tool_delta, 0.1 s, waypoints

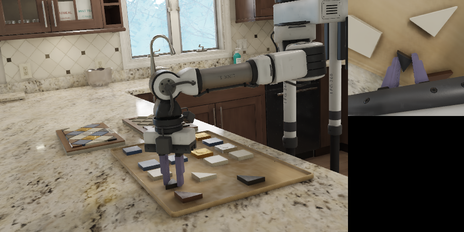R -29 326 816, 0 100 -1, 93 0 -37, 23. Base. Camera 348, -2 21 98, 100 9 0

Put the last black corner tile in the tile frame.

R502499488500500500495 B500500500
